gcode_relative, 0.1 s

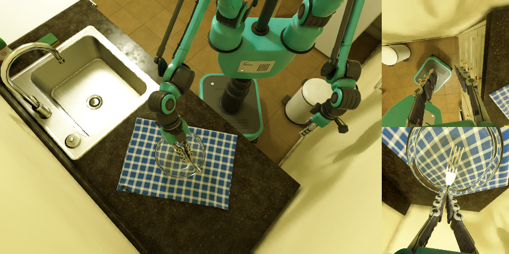R 629 -372 324, 45 32 -84, -58 81 0, 7. L 499 127 279, 0 0 -100, 77 -64 0, 50. Camera 857 -402 1220, -36 5 -93, 2 100 4

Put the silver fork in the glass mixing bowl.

T1 G91 G1 X0.0 Y0.0 Z0.0 A0.0 B0.0 C0.0 S0.0
